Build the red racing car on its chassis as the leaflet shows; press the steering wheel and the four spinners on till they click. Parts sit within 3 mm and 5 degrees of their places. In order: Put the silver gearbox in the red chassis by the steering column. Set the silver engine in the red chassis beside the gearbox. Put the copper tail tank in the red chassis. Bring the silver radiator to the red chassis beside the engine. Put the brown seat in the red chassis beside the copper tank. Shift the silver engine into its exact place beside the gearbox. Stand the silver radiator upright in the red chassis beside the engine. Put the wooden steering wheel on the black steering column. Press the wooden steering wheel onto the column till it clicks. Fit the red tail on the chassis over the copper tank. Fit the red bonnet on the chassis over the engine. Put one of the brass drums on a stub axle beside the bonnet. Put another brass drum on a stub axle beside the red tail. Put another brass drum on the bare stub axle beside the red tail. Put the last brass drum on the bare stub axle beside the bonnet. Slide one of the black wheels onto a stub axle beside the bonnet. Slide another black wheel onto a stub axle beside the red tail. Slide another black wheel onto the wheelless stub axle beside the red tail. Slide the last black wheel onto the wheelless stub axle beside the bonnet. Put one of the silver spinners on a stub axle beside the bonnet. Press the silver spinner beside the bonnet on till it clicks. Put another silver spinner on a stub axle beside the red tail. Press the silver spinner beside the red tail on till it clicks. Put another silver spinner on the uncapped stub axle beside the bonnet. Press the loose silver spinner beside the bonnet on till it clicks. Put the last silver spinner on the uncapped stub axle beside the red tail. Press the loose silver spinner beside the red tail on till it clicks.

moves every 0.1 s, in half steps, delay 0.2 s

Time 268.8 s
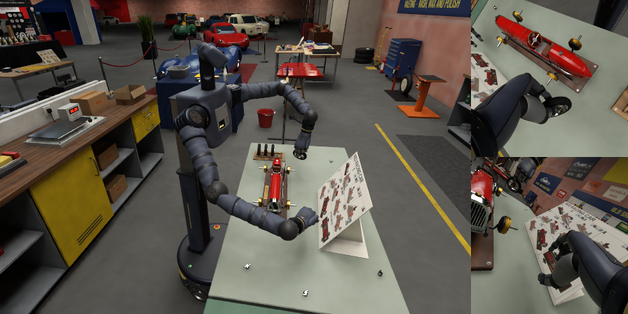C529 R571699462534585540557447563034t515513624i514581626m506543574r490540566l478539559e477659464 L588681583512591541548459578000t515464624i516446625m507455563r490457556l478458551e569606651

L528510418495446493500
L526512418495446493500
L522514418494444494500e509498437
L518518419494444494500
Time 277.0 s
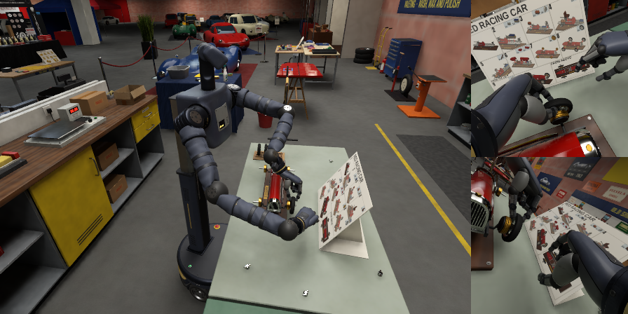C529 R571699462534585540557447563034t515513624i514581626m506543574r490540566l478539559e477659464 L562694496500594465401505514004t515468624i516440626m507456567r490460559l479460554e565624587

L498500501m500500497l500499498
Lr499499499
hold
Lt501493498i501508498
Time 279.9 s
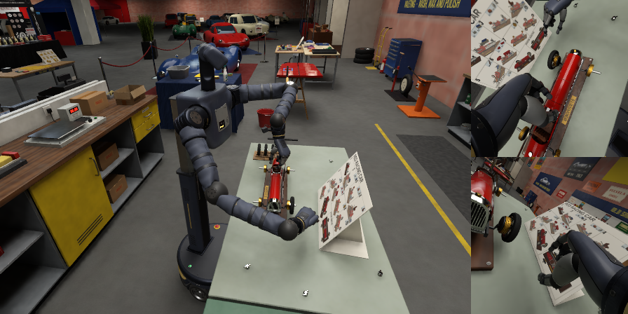C529 R571699462534585540557447563034t515513624i514581626m506543574r490540566l478539559e477660463 L543671539465593513443468576014t515474624i516433625m506457574r490459566l479460559e574601624

L465478591504554511500
L468484594504554511500
L470486594502556512500
L469488592501554515500
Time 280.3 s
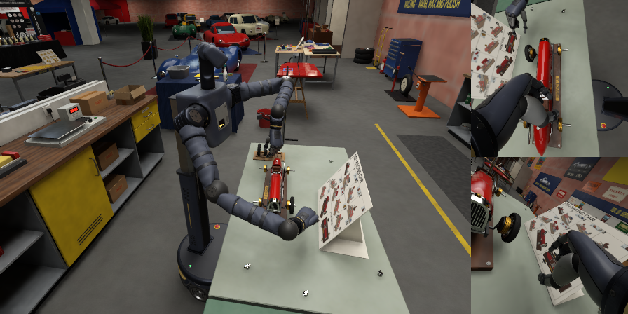C529 R571699462534585540557447563034t515513624i514581626m506543574r490540566l478539559e477658464 L536666560467590530480462591014t515474624i516433625m506457574r490459566l479460559e572598642

L471492591500554517500
L475496590498554518500
L479498588497552520500
L484502585495550521500
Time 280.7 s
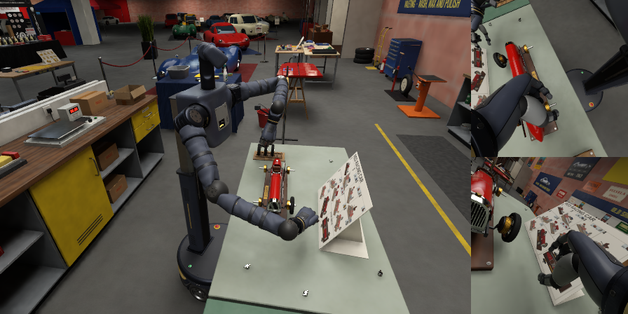C529 R571699462534585540557447563034t515513624i514581626m506543574r490540566l478539559e477658464 L530663581473587542522464590014t515474624i516433625m506457574r490459566l479460559e566601658

L490508580493550522500
L500512577490550520500
L509518573486550520500
L519524570483550517500
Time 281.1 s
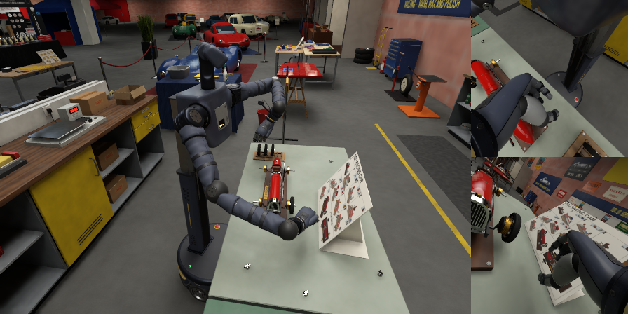C529 R571699462534585540557447563034t515513624i514581626m506543574r490540566l478539559e477658464 L527664599477585546560475576014t515474624i516433625m506457574r490459566l479460559e558605671

L528530566481550513500
L538534563480550509500e482502521
L545538560479550506500
L555540559480552503500
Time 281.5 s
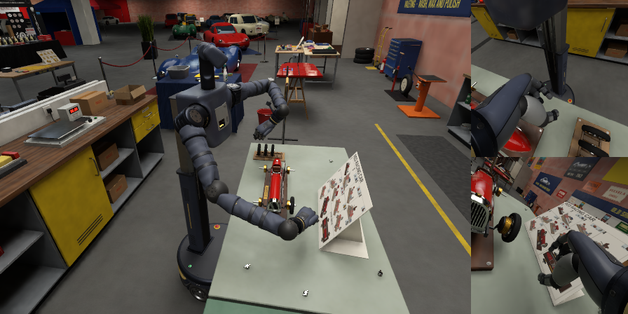C529 R571699462534585540557447563034t515513624i514581626m506543574r490540566l478539559e477658464 L532670614483590541586493551014t515474624i516433625m506457574r490459566l479460559e552608679

L560540559483552500500
L563540558485552499500
L565540557487552498500
L557540552489546500500
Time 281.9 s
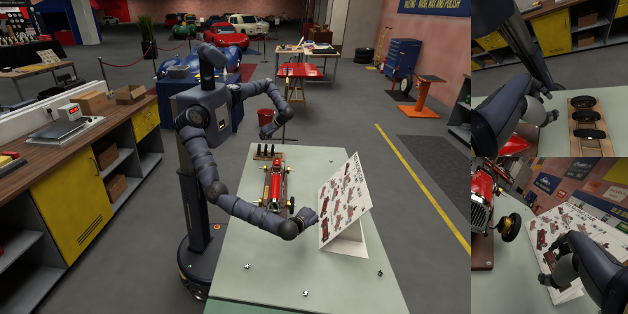C529 R571699462534585540557447563034t515513624i514581626m506543574r490540566l478539559e477659464 L544679627495595531599500515014t515474624i516433625m506457574r490459566l479460559e548609682

L545540543494534500500
L530532530497522499500
hold
hold
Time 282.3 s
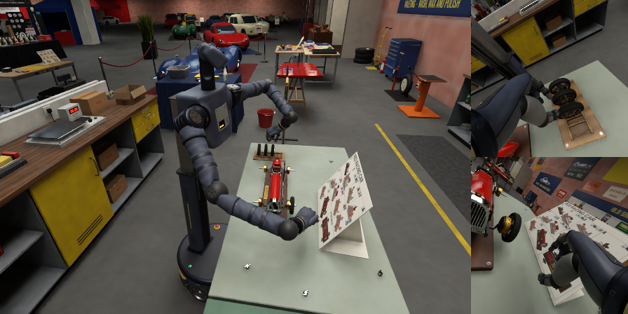C529 R571699462534585540557447563034t515513624i514581626m506543574r490540566l478539559e477659464 L556688637503597524599501485014t515474624i516433625m506457574r490459566l479460559e548611682

hold
L500500500
hold
L502500499
hold
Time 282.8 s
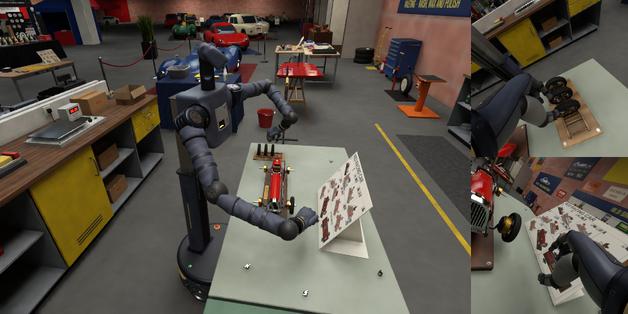C529 R571699462534585540557447563034t515513624i514581626m506543574r490540566l478539559e477659464 L556688638504597524598500482014t515474624i516433625m506457574r490459566l479460559e548611682

L500500500
hold
hold
L501522508
L503544514
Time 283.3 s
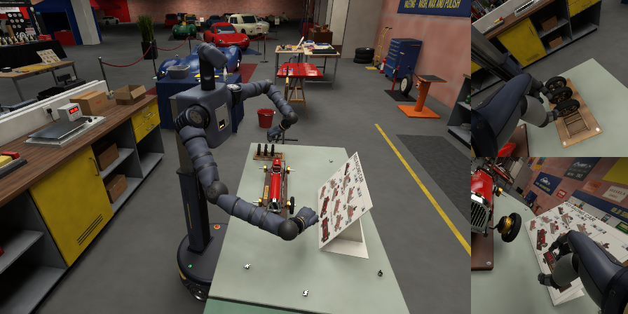C529 R571699462534585540557447563034t515513624i514581626m506543574r490540566l478539559e477659464 L557689638504597524598500483014t515474624i516433625m506457574r490459566l479460559e548611682

L503548514e509504490
L501544510e509504490
L503534508
L500524506
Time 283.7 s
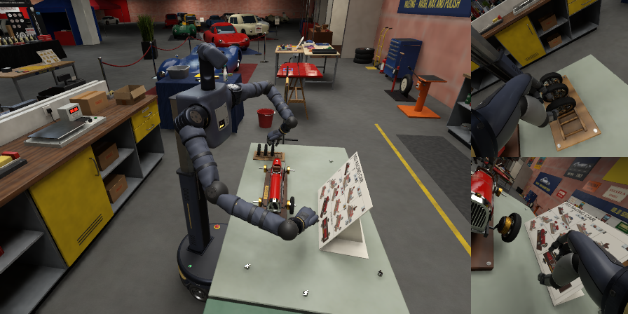C529 R571699462534585540557447563034t515513624i514581626m506543574r490540566l478539559e477659464 L557697641504597524598500483014t515474624i516433625m506457574r490459566l479460559e549612681

L499514504
hold
hold
hold
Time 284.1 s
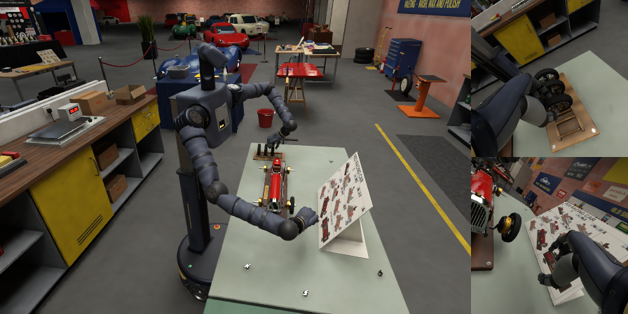C529 R571699462534585540557447563034t515513624i514581626m506543574r490540566l478539559e477659464 L557702642504597524598500483014t515474624i516433625m506457574r490459566l479460559e550614680

hold
L499498498t500496500i500503500
L497498499500502500500t500495500i500504500
hold
Lt500496500i500504500
Lt500497500i500504500
Lt500496500i500504500
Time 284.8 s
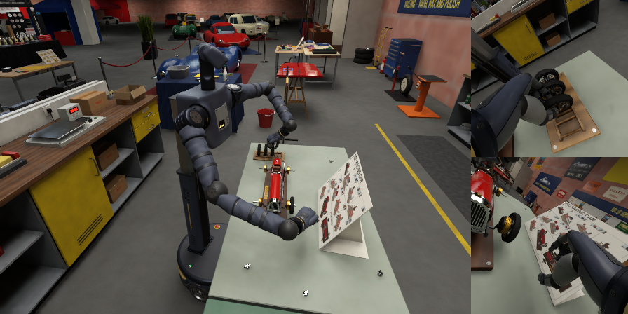C529 R571699462534585540557447563034t515513624i514581626m506543574r490540566l478539559e477659464 L557702642504597524598500482008t515470624i516436625m506457574r490459566l479460559e550614680

Lt500496500i500505500
Lt499496500i500505500
Lt499496500i500505500
Lt500498499i500503499
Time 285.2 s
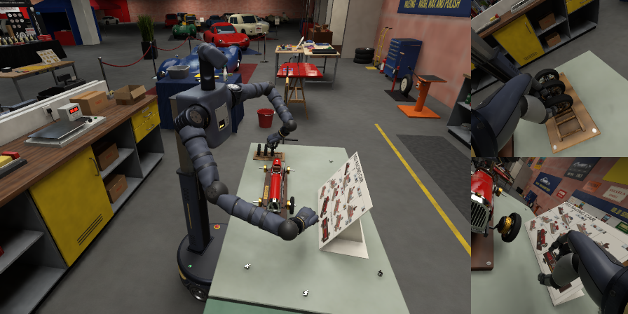C529 R571699462534585540557447563034t515513624i514581626m506543574r490540566l478539559e477659464 L557702642504597524598500482002t515465624i516440625m506457574r490459566l479460559e550614680

L500496500t501493497i501507497m500500499r500500498l500500499
L500482500t502488495i502512495m500500497r500500497l500500497
L500462500t502486495i502513495
L500442500m500500497r500500497
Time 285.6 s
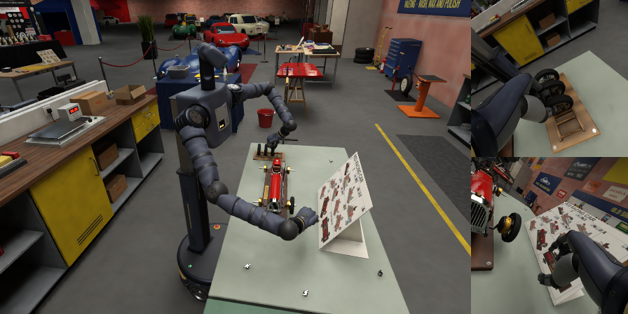C529 R571699462534585540557447563034t515513624i514581626m506543574r490540566l478539559e477659464 L557702642504597524598500482000t515464624i516443625m506457574r490459566l479460559e550614680

L496428495t501488496m500500497r500500497l501499498
L484428478498500501500m500500497l501499498
L469438456497500503500t502488496m500500497r500500497l500499498
L454468431495498504500
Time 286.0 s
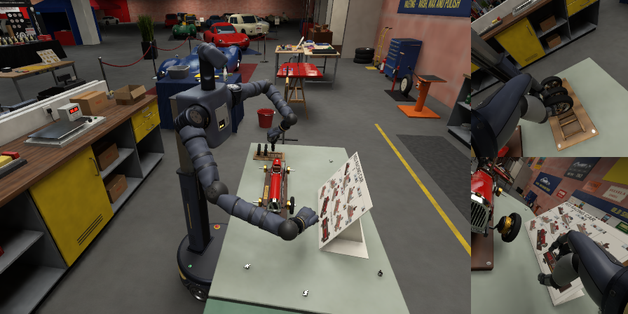C529 R571699462534585540557447563034t515513624i514581626m506543574r490540566l478539559e477659464 L557690641505597523598500482000t515463623i516444625m506457570r490459562l479460556e546611684

L444502414493498505500m500500497r500499497l500500498
L438520410489500506500e545510454
L436526410487500507500i502511496m500500497r500499498l500499498
L436528410487498507500
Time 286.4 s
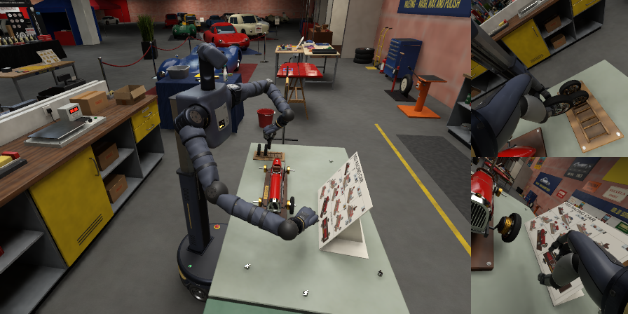C529 R571699462534585540557447563034t515513624i514581626m506543574r490540566l478539559e477659464 L547682627502598520598501482000t515463623i516444625m506456567r490459559l479459554e550611680

L436528410487498505500m500499498r499499498l500499498
L438528410487498505500
L442530408487500507500e538536423
L448530408489500506500e535536413
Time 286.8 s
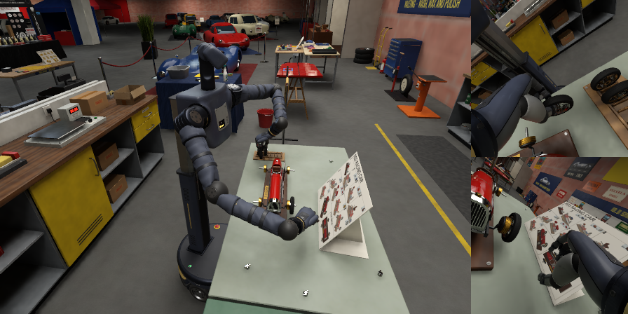C529 R571699462534585540557447563034t515513624i514581626m506543574r490540566l478539559e477659464 L533688607499599511598503482000t515463623i516444625m506456564r490458557l478458552e560616667

L457528411491498503500e526536418
L487522428491498503500e514528440
L512514451e509514465
L515508476e504506482
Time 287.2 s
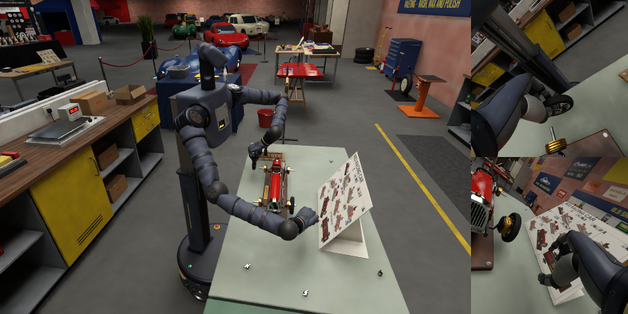C529 R571699462534585540557447563034t515513624i514581626m506543574r490540566l478539559e477659464 L521695585495600504598506482000t515463623i516444625m506455564r490458556l478458551e568625646

Le502498495
hold
hold
L508500497498496501500
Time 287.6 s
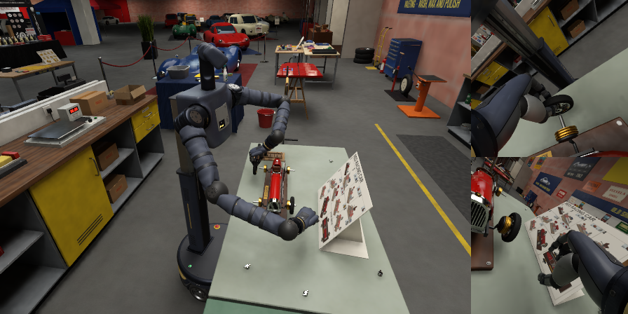C529 R571699462534585540557447563034t515513624i514581626m506543574r490540566l478539559e477659464 L524696580494600502598507483000t515463623i516444625m506455564r490458556l478458551e569626643

L515500495498494501500
L516500496500496500500
L512500498
L508500499
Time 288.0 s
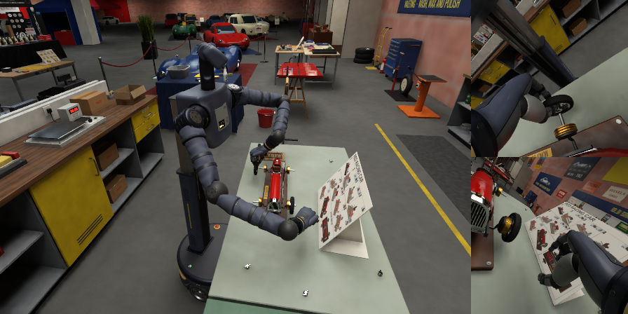C529 R571699462534585540557447563034t515513624i514581626m506543574r490540566l478539559e477659464 L525696580493600501599507485000t515463623i516444625m506455564r490458556l478458551e569626644

L508500499
L508498499
L508498499
L506500498
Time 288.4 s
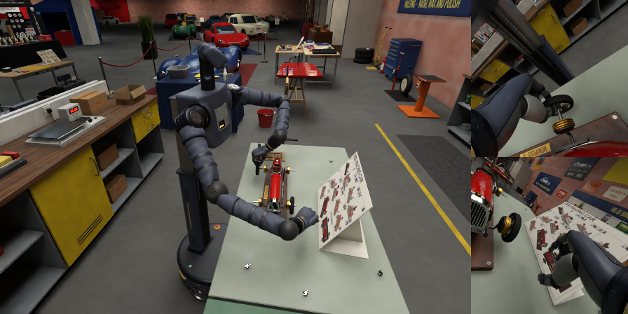C529 R571699462534585540557447563034t515513624i514581626m506543574r490540566l478539559e477659464 L527697579493600501599507485000t515463623i516444625m506455564r490458556l478458551e569625644

hold
hold
hold
hold
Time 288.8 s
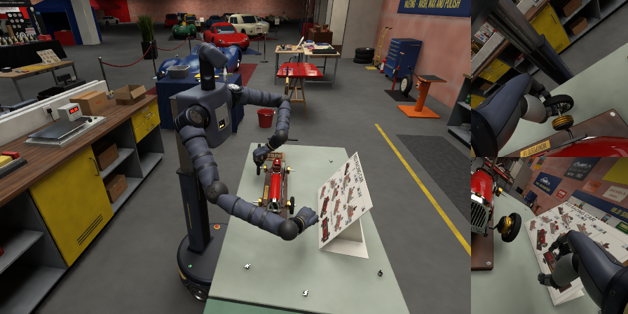C529 R571699462534585540557447563034t515513624i514581626m506543574r490540566l478539559e477659464 L529696579494600501599507485000t515463623i516444625m506455564r490458556l478458551e569625644

hold
L498500501
hold
hold
Lt503488496m500500499r500499500
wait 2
